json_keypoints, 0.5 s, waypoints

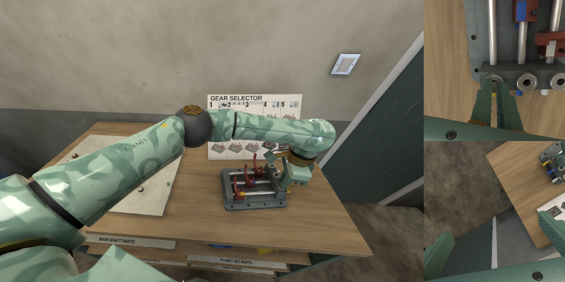R 516 -368 481, 0 0 -100, 0 100 0, 110. L 474 -100 100, 0 0 -100, 98 18 0, 8. Base. Camera 137 30 524, 70 27 -66, 36 -93 0
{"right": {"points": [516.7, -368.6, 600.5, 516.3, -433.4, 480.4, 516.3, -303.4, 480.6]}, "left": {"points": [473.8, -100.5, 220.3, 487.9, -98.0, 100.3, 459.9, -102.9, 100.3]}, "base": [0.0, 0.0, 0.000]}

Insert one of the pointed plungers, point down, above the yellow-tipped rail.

{"right": {"points": [516.5, -368.6, 600.6, 516.2, -433.4, 480.5, 516.2, -303.4, 480.6]}, "left": {"points": [473.3, -100.3, 215.4, 483.4, -98.5, 95.4, 463.7, -102.0, 95.4]}, "base": [0.0, 0.1, 0.000]}
